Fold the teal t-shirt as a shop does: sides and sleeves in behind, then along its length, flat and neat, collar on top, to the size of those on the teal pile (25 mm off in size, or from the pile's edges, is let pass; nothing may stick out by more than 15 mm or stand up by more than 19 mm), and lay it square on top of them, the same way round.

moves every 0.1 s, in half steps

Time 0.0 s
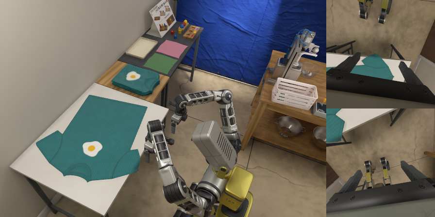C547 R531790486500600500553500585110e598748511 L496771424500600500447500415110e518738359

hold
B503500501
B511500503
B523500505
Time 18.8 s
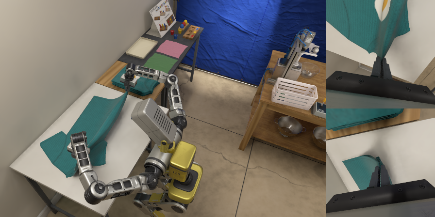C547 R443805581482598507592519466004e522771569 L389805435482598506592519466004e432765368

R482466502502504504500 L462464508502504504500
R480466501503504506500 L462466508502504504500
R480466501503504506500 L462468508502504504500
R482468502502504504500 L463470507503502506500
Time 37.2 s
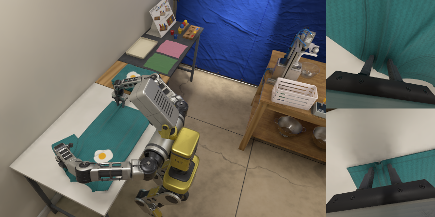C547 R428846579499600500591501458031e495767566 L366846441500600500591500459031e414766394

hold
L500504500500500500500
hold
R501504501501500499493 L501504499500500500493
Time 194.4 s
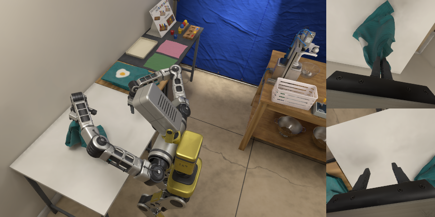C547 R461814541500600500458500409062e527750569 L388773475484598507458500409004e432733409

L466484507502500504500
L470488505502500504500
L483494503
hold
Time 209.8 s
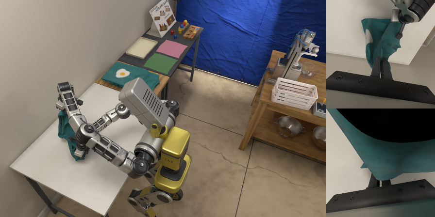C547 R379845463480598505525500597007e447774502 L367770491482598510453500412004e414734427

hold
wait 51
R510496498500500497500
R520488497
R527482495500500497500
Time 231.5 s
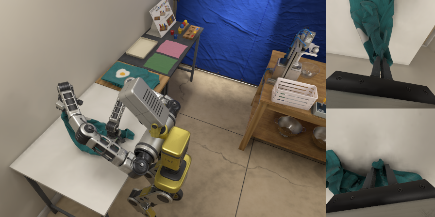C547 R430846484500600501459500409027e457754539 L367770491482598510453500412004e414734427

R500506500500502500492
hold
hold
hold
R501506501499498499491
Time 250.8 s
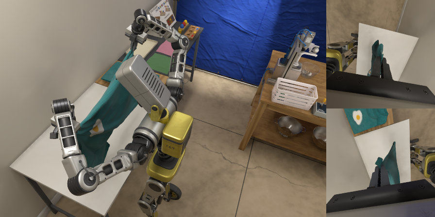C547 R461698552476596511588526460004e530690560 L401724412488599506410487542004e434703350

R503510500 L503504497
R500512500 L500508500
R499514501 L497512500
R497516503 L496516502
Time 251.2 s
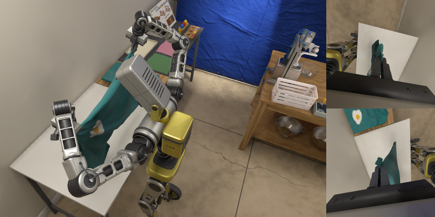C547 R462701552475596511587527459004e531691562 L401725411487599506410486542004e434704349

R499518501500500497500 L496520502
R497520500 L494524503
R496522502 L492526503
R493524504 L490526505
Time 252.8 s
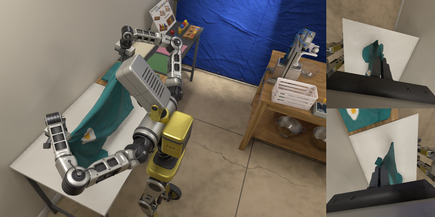C547 R443728560481598508589521459004e521698567 L381754421485599507411484542004e425710355

R461542518500500500500 L460542520e482496522
R464542518 L461540518500500503500
R464542518 L462540517502500504500
R464540518 L462542517e478520518
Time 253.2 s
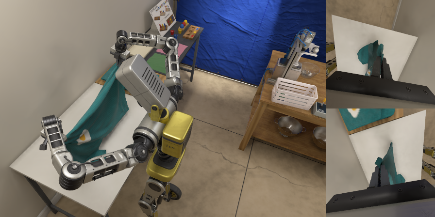C547 R435737564481598508589520459004e515700568 L373763425484598507411482542004e420709360

R461538518501500501500 L460542517503500503500e477524519
R460540517 L460542520502500504500
R460542520503500503500 L460540520502500504500
R460542520502500504500 L460542520502500504500
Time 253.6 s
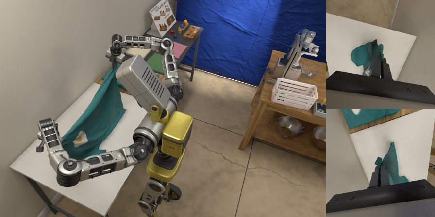C547 R427746568481598509589521459004e509702568 L364772429482598508411480542004e415713365

R460540520502500504500e472506498 L458542518503498506500
R460540520502500504500 L458542518503498506500
R460540520502500504500 L458542518503500506500
R460542520502500504500 L458542518503500506500
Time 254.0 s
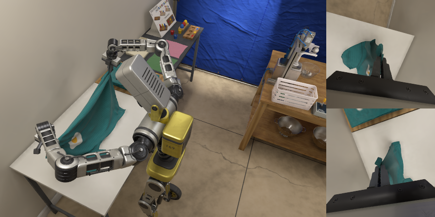C547 R418755572478597510588524459004e502704568 L355781433479597510412477541004e411716371

R458540518503500506500 L460540520502500507500
R461540518503500506500 L461538518502500507500
R464540518503500506500 L462538517503500506500
R465540517 L464538515503500506500
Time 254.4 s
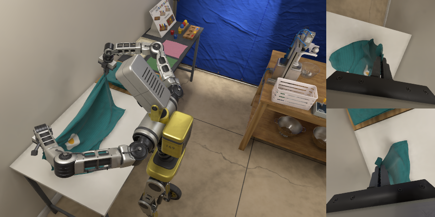C547 R410764576475596511587527460004e495708567 L347789437475596511413473541004e407721378

R465538514502500504500 L465538517503500506500
R468538514503500506500 L468536517503500506500
R469538515503500506500 L471534514503500506500
R472538515503500506500 L471532514503500506500
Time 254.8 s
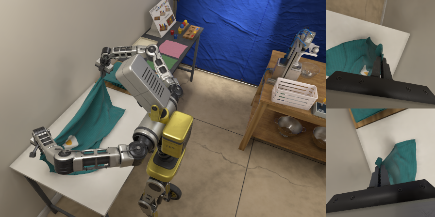C547 R402772579472595513587530460004e489713566 L340797440472595513414469540004e404725383

R471536514503500506500 L469534512503500506500
R471536514503500506500 L471532514503500506500
R471536514503500506500 L472530512502500507500
R474534514503500506500 L472528512502498507500
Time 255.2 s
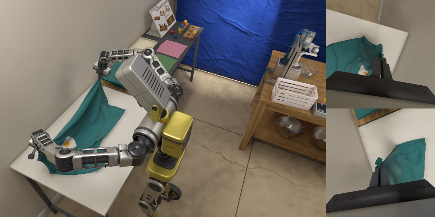C547 R396780582469594514585534461004e484718565 L333804443468594515415465540004e402731389

R475534512503500506500 L475528512
R476534511502500504500 L476528511502500504500
R479536511502500504500 L479528511503500506500
R483534509503500506500 L482528508503500506500
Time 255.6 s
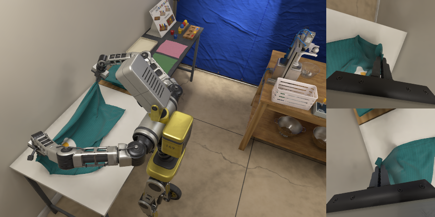C547 R391788584466593516584537461004e480723564 L328810445465592516416462539004e401736394

R486534506e487514493 L485528508502500504500
R489536506502500504500 L487528505502500504500
R492538506 L490526505
R496538502 L493526502500500503500
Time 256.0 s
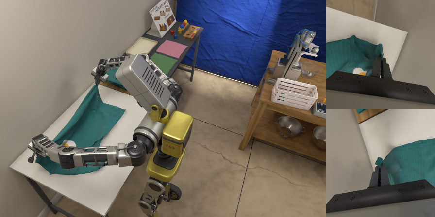C547 R389796586464592517583540462004e477727563 L326817446463591517417459539004e401741398

R496536502503500503500 L496526502500500503500
R496538502 L496526502
R497540500500500503500 L496526502501500501500
R499538501 L496526502503500503500
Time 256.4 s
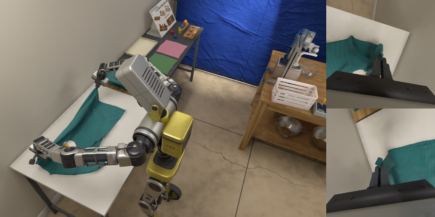C547 R388804586462591517583542462004e476731562 L325822447462591518418458539004e401745400

R499538501501500501500 L497524500
R499538501501500501500 L497522500
R499540501 L497524503
R499538501501500501500 L497524503500500503500
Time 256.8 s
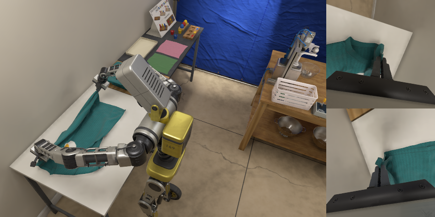C547 R388812586462591518582542462004e474736562 L324827447461590518418457538004e402749402

R497536500 L499520501
R500534500501500501500 L499520499
R500532500 L497520500
R500534500 L499520501
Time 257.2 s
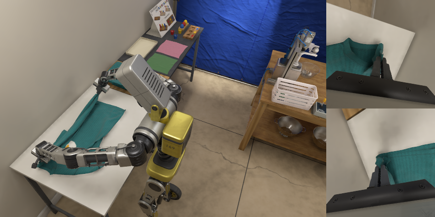C547 R388820586461590518582543462004e473741560 L324832447460590519419456538004e402752404

R499532501 L500518500
R500530500 L500516500
R500528500 L499516499
R500518500
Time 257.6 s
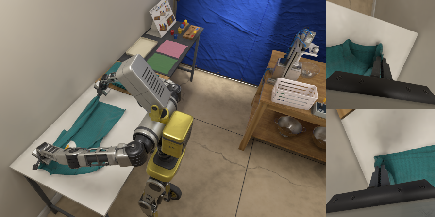C547 R387826586461590518582543462004e472746559 L324835447460590519419456538004e403755406

L500504500
hold
hold
hold
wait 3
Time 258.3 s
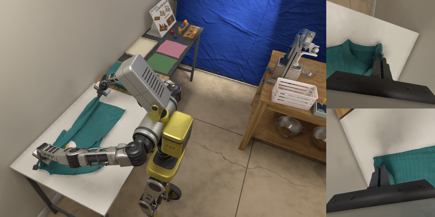C547 R387827586461590518582543462004e472746558 L324836447460590518419456538004e403756407

R500514500 L500504500501500501514
R500526500499500501526 L500508500501500501536
R499532499
R500528500500500500540 L499500501500500500522
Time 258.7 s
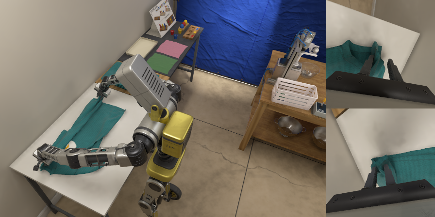C547 R387831586460590518582543462030e471750557 L324837447460590519419456538040e404757407

R500516500500500500532 L499494501
R500500500 L500488500
R504486498500500497500 L503480497499500499500
R508478497 L508474497498500496500
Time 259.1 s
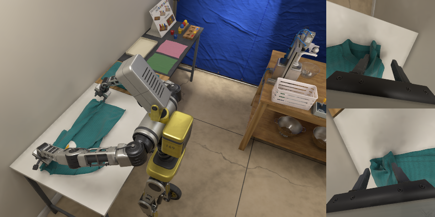C547 R388832586461590518582543462062e471751557 L324835447460590519419456538062e403755405

R510472495497500494500 L513470495497500494500
R513470495496500493500 L514468494497500494500
R514468494497500492500 L518468492497498492500
R518472492497500492500 L521468492497500492500
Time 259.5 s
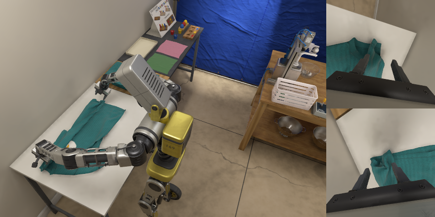C547 R390826585465592516584538461062e473745559 L327828446464592517417461539062e402748401

R520478491495500490500 L524472492497500492500
R521484489495500490500 L527478492495500490500
R524492487494500489500e504480504 L529490492494500489500e498478490
R526500486494500486500 L534498490494500486500e498480496
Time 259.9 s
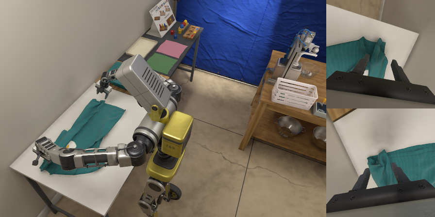C547 R395822583472595513586531460062e474740561 L332823444470595514414467540062e401742397

R531504485494500486500 L541502489494500486500e498484490
R532506483494500486500 L544502489494500486500
R535506483494500486500 L548504490492500485500
R532506481494500486500 L546504491492500485500
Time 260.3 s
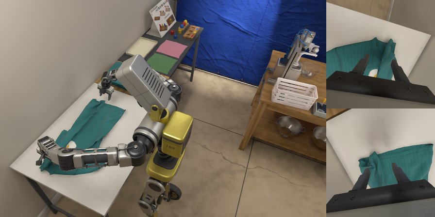C547 R401823579482598509589520459062e475739562 L342824442480598509411479541062e401739394

R531508482494500486500 L546506491492500485500
R529510483493500488500 L544506492494500486500
R528514485494500489500 L539510493495500487500
R525516485495500490500 L534514493495500490500
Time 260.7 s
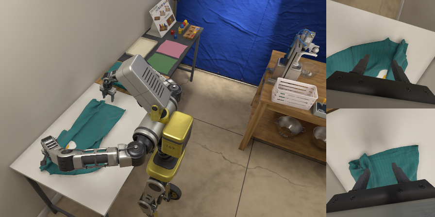C547 R408826576491599504590510458062e476739563 L351825440490599504410489542062e401738392

R521520487495500490500 L531520493495500490500
R519526488497500492500 L528526493497500492500
R517528488496500493500e503522500 L525528496497500492500
R514528491497500494500e503526500 L521528495497500494500
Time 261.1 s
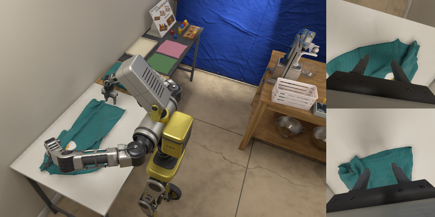C547 R412831573497600501591503458062e476742563 L357830439497600502409496542062e401740392

R511524494497500494500 L518526498497500494500
R511522494498500496500 L516522498498500496500
R507514496500500497500 L508512500
hold
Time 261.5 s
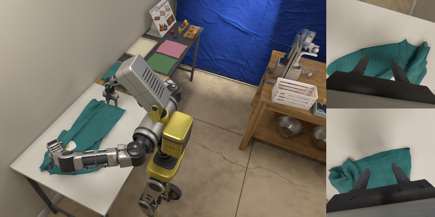C547 R414835572500600500591500458062e476745563 L360835439499600500409499542062e402742393

L500500500
hold
R500500500 L500502500
R500508500 L500508500
R501518499 L499518501
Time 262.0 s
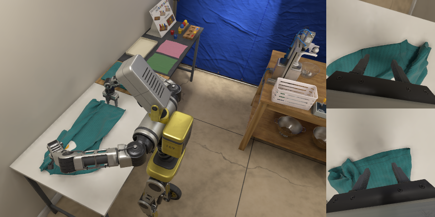C547 R414836572500600500591500458062e476745562 L360836439499600500409499542062e402742393

R501526499 L499526501
R501530499 L499530501
R500532497 L500532500
R500534497 L500532500
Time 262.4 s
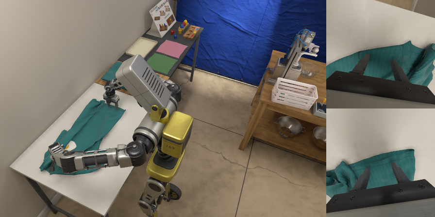C547 R414843571500600500591500458062e475749561 L360843439500600500409499542062e402747395

R501528499 L499528501
R503522500 L500522503
R500512500 L501512501
hold
